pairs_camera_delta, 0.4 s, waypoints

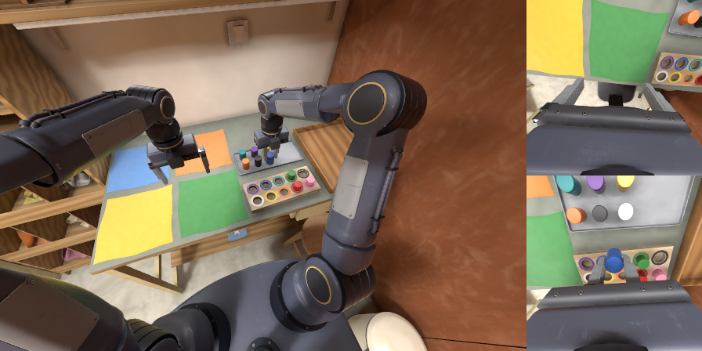R 27 -74 735, 0 60 80, 94 -27 20, 31. L -223 -5 562, 0 60 80, 94 -27 21, 110. Base. Camera 674, 0 -60 -80

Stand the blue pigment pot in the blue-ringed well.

R: position x=-16 y=+61 z=-17 rotation rx=-0.3 ry=-0.1 rz=+0.0 grip=-4 | L: position x=+0 y=+0 z=+0
